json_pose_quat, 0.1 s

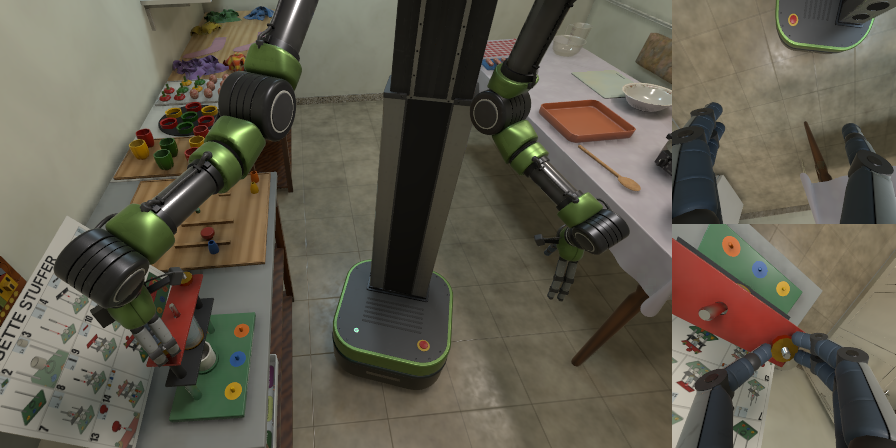R 688 -367 231, 10 17 -98, 49 85 20, 20, tips 0 -20 145, 12 17 146, -12 18 146. L 171 389 24, 0 0 -100, -100 0 0, 126, tips 0 75 145, 12 -74 147, -12 -74 147. Base. Camera 896 3 809, -68 -19 -70, -26 97 -2
{"right": {"position": [0.688, -0.367, 0.231], "rotation": [0.028, 0.257, 0.961, 0.097], "gripper": 0.020, "thumb": [0.000, -0.020, 0.145], "index": [0.012, 0.017, 0.146], "middle": [-0.012, 0.018, 0.146]}, "left": {"position": [0.171, 0.389, 0.024], "rotation": [0.000, 0.708, -0.706, 0.001], "gripper": 0.126, "thumb": [0.000, 0.075, 0.145], "index": [0.012, -0.074, 0.147], "middle": [-0.012, -0.074, 0.147]}, "base": [0.000, 0.000, 0.000]}

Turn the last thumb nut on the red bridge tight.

{"right": {"position": [0.687, -0.366, 0.231], "rotation": [0.053, 0.545, 0.833, 0.081], "gripper": 0.006, "thumb": [0.000, -0.010, 0.141], "index": [0.012, 0.010, 0.144], "middle": [-0.012, 0.009, 0.144]}, "left": {"position": [0.171, 0.390, 0.024]}, "base": [0.000, 0.000, 0.001]}
